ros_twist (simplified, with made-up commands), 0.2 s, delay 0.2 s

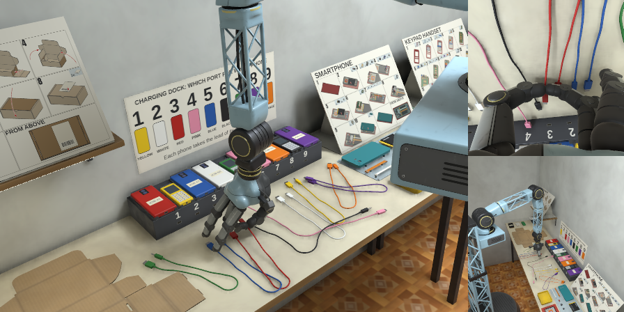R 611 -33 33, 13 -1 -99, 46 89 5, 0, tips 0 -12 158, 30 106 171, 0 7 160, -30 106 170. Base. Camera 17 808 822, 52 -71 -48, -83 -55 -8

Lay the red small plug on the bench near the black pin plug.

twist: {linear: {x: 0.000, y: 0.000, z: 0.002}, angular: {x: 0.00, y: 0.00, z: 0.00}}
gripper: {position: 0.000}
thumb: {thumb_x: 0.000, thumb_y: 0.008, thumb_z: -0.002}
index: {index_x: 0.000, index_y: -0.009, index_z: 0.006}
middle: {middle_x: 0.000, middle_y: -0.009, middle_z: -0.007}
ring: {ring_x: 0.000, ring_y: -0.006, ring_z: 0.007}
cmd_vel: {linear: {x: 0.000, y: 0.000}, angular: {z: 0.00}}
